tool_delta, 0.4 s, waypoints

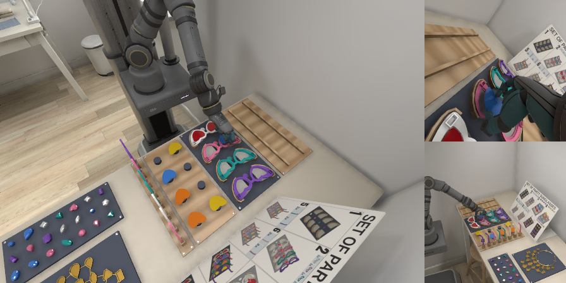R 36 580 421, 0 100 0, 60 0 -80, 22, tips 14 15 91, 14 61 92, 5 38 53. Base. Camera 1434, -1 82 57, 100 2 0

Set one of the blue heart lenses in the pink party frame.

R505500503500500500485t500504499i501494498m500500501 B500500500
